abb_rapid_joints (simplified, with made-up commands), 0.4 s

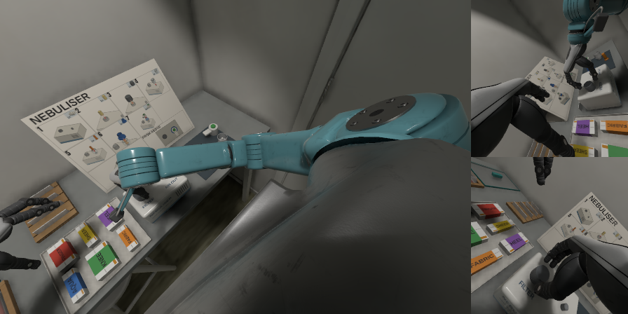R joints 43 17 -60 110 13 -88 52, 457 -19 115, 2 1 -100, 97 22 2, 44, tips 15 18 124, 24 77 125, 6 76 125. L joints 37 59 -43 122 64 -41 0, 457 161 197, 22 -26 -94, -61 71 -34, 96, tips 15 12 123, 21 -106 124, 4 -106 125. Torso joints 351. Base. Camera 102 -53 597, 39 -42 -82, -73 -68 0
T_ROB_R: MoveAbsJ [42.9,16.6,-59.5,110.1,12.6,-88.5,51.5], v10, fine, tool0;
T_ROB_R: g_MoveTo 43.8;
T_ROB_R: Set_thumb [15.0,17.7,124.4];
T_ROB_R: Set_index [24.2,76.5,125.3];
T_ROB_R: Set_middle [5.9,76.3,124.9];
T_ROB_L: MoveAbsJ [37.2,59.4,-42.8,122.4,64.5,-41.0,0.4], v10, fine, tool0;
T_ROB_L: g_MoveTo 96.0;
T_ROB_L: Set_thumb [15.2,12.0,123.1];
T_ROB_L: Set_index [21.2,-105.6,124.2];
T_ROB_L: Set_middle [4.1,-106.2,125.3];
Set_torso [351.5];
Set_base [0.0,0.0,0.0];

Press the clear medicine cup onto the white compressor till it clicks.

T_ROB_R: MoveAbsJ [43.0,26.7,-53.8,118.5,20.1,-89.2,48.7], v200, fine, tool0;
T_ROB_R: g_MoveTo 55.5;
T_ROB_R: Set_thumb [15.0,11.3,124.3];
T_ROB_R: Set_index [24.2,82.5,125.3];
T_ROB_R: Set_middle [6.0,81.3,124.9];
T_ROB_L: MoveAbsJ [37.3,59.4,-42.7,122.5,64.4,-41.1,0.5], v10, fine, tool0;
Set_base [0.1,0.1,0.0];
